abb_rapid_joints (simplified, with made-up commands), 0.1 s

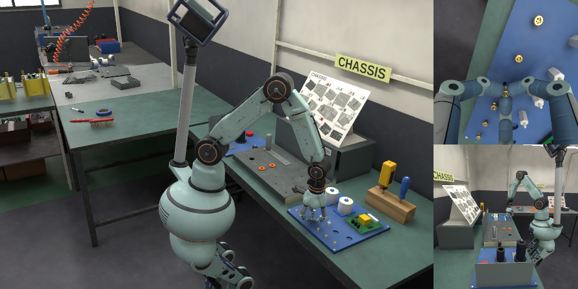R joints 46 29 118 15 27 -53, 275 -308 17, 0 1 -100, 100 -10 0, 7, tips 0 -11 132, 10 6 132, -10 6 131. Torso joints 250. Base. Camera -599 -1187 961, 40 80 -45, 90 -44 0
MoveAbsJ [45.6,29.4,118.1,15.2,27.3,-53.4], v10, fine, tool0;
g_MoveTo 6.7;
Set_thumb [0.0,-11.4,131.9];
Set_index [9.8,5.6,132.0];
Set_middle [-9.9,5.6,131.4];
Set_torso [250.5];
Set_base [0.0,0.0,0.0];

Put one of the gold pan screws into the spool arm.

MoveAbsJ [42.9,25.4,120.1,13.7,29.0,-49.3], v200, fine, tool0;
g_MoveTo 0.0;
Set_thumb [0.0,-9.2,130.8];
Set_index [6.4,3.5,129.9];
Set_middle [-7.4,4.2,129.8];
Set_base [-0.1,0.0,0.0];
